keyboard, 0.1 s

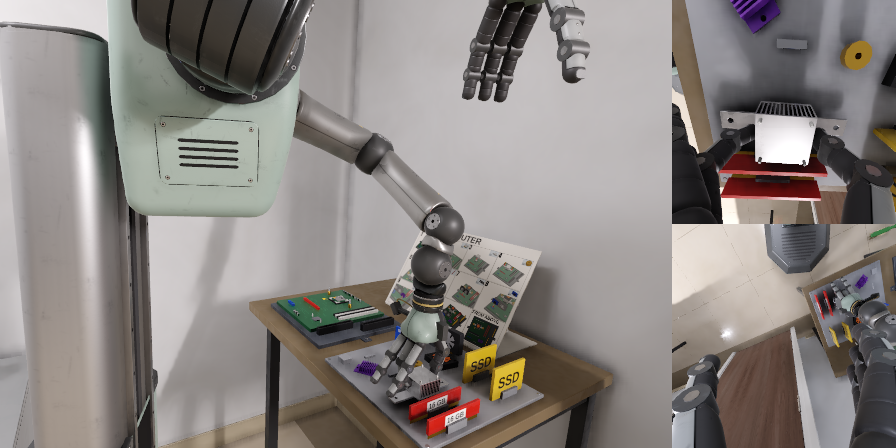R 204 -91 468, 0 100 0, -20 0 98, 126, tips 0 -75 145, 23 74 147, 0 74 147, -23 74 147. L 193 437 743, 0 100 0, 86 0 51, 49, tips 0 34 145, 23 -98 133, 0 -32 146, -23 -94 136. Base. Camera 482, 1 18 98, 100 -5 0

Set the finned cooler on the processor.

L> a3 r14 w9 q2 x15 thumb 0 -1 -1 index 0 2 1 middle 0 2 -1 ring 0 1 1
